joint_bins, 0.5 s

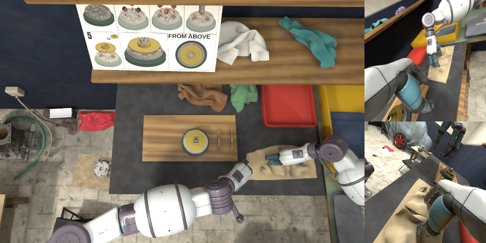R joints 79 36 -63 93 92 -73 -57, 671 -39 21, 0 1 -100, -22 98 1, 73, tips 21 13 153, 30 107 155, 6 107 154. L joints 98 71 -82 137 57 -57 39, 546 183 154, 0 -1 -100, -83 56 -1, 59, tips 22 -18 153, 30 -98 154, 6 -98 155. Torso joints 450. Base. Camera 458 383 1209, 25 5 -97, 19 -98 0

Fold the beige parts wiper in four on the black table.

128 128 128 128 128 128 128 159 128 136 128 128 126 128 128 127 128 128 128 128 128 128 128 128 127 128 128 128 128 128 128 128 128 128 128 128 128 128
